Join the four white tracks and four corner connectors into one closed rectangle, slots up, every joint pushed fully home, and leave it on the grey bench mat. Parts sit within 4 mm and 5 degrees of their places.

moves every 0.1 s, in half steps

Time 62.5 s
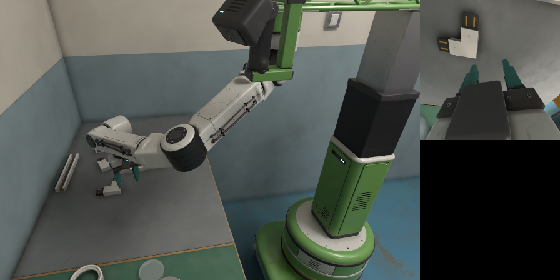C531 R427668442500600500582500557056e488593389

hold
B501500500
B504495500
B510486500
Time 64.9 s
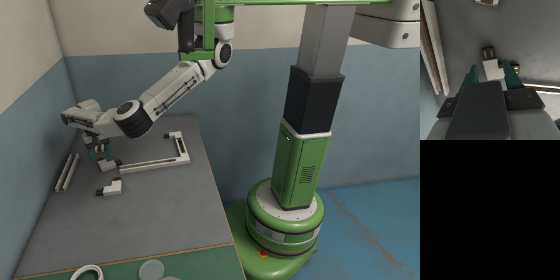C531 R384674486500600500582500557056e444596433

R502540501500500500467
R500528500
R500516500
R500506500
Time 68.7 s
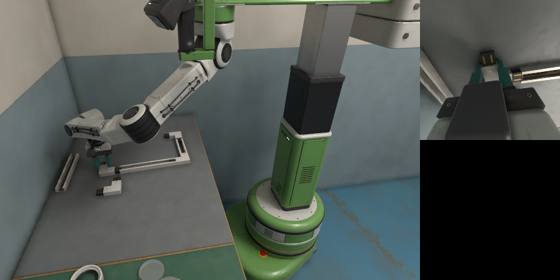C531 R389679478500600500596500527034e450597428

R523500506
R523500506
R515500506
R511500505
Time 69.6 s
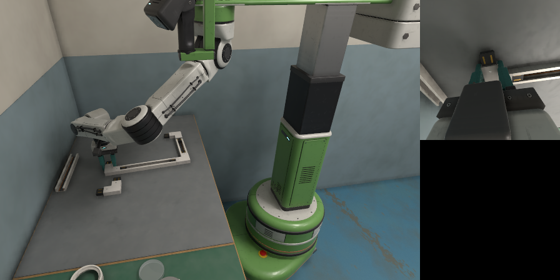C531 R394679480500600500596500527034e452597426

hold
hold
hold
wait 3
R500474500500500500511
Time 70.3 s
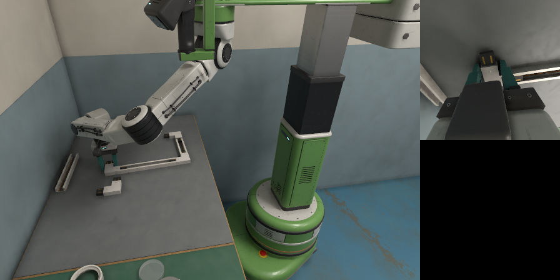C531 R394680480500600500596500527045e452597426

R498452503
R484444523
R469454549
R452472574e435488552
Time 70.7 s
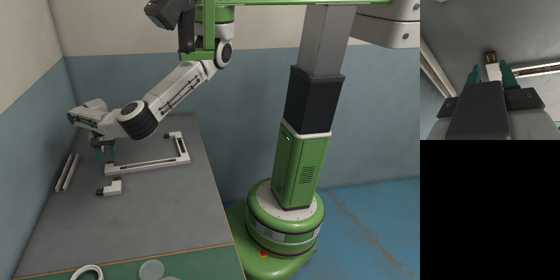C531 R391669485500600500596500527050e448593428

R442490589500498500500e426494573
R438498598e424498586
R438500598
R439500596
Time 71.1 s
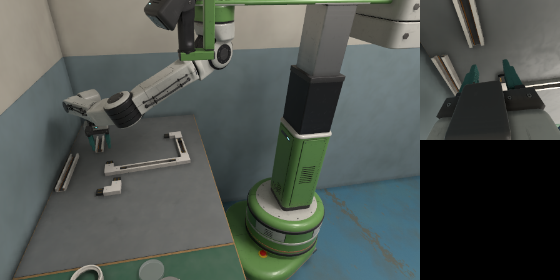C531 R378668505500600500596500528056e433592445

R443500590499498502500
R456500567
R471500543
R486498520502500501500
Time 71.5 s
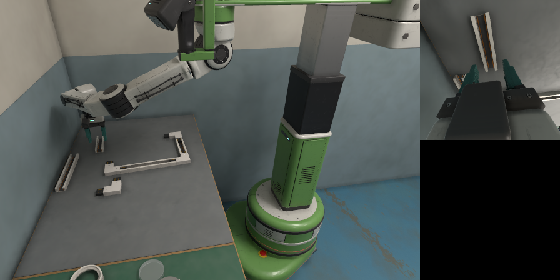C531 R369668519500600499596500529056e424592461

hold
hold
hold
R501520498
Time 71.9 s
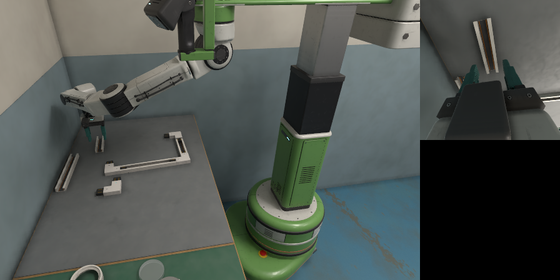C531 R369668520500600500596500529056e424592462

R501538498e502512508
R500548500
R500544500499500502467
R502534501
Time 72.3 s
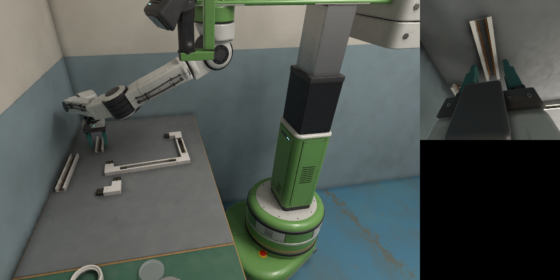C531 R369677520500600500596500529056e425596464

R500518500500500500500
hold
hold
hold
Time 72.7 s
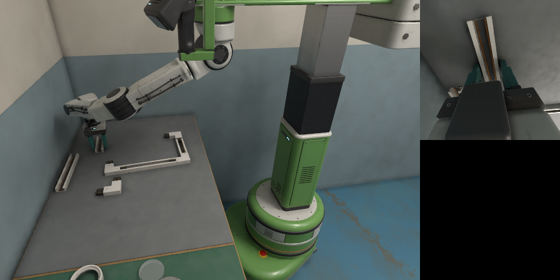C531 R369680520500600500596500529042e425597465

R501500498500500500460
R500500500500500500465
hold
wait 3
R502476501
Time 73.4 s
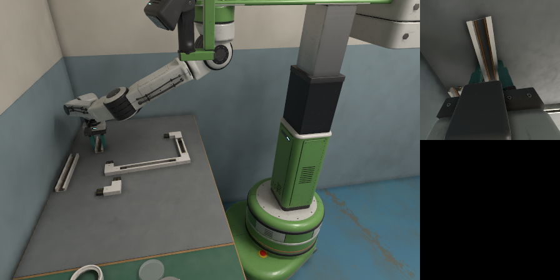C531 R369680520500600500596500529035e425597465

R505454496
R526450472
R553466447500502500500e531486419
R574484427e548494402
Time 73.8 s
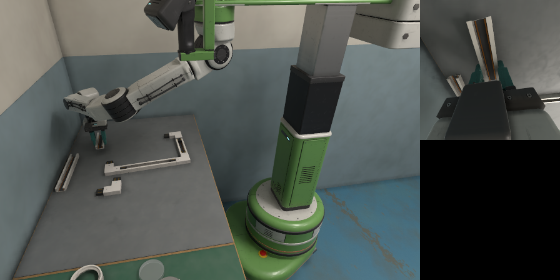C531 R374671515499600500596501529035e428594455

R579494423e557500406
R565500438
R543500459499502497500
R524500480
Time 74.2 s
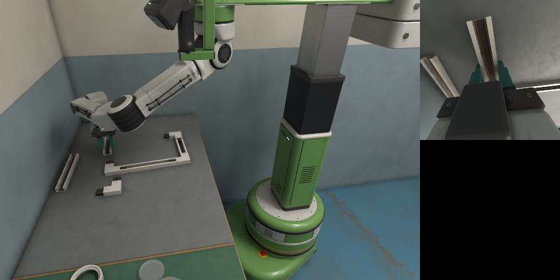C531 R387671502500600500596500528035e438594439

hold
R501500498500500500500
R500500500
R500502500
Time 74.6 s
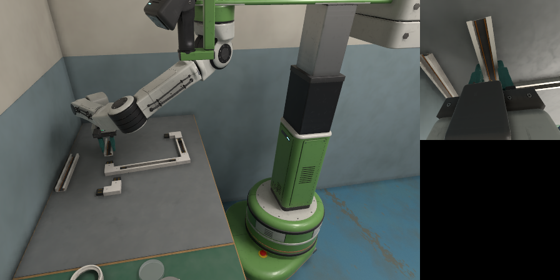C531 R388671501500600500596500527035e439594438

R500510500
R500522500
R502536501
R502542501
